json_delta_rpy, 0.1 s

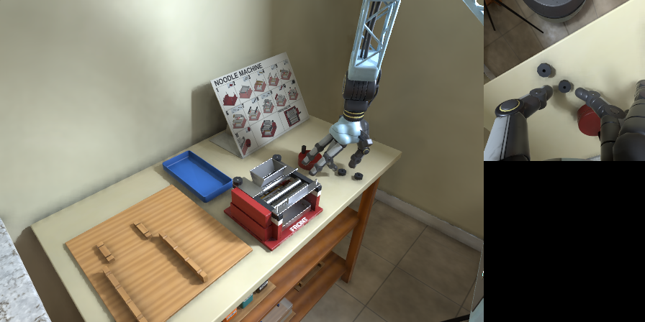R 536 -304 45, 0 0 -100, 64 77 0, 40, tips 0 -33 176, 30 125 157, 0 31 178, -30 124 157. Base. Camera 274 587 697, 50 -64 -59, -80 -60 -3

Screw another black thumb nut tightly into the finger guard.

{"arm": {"position": {"x": 0.0, "y": -0.1, "z": -3.1}, "rotation": {"roll": 0.0, "pitch": -0.1, "yaw": 0.6}}}
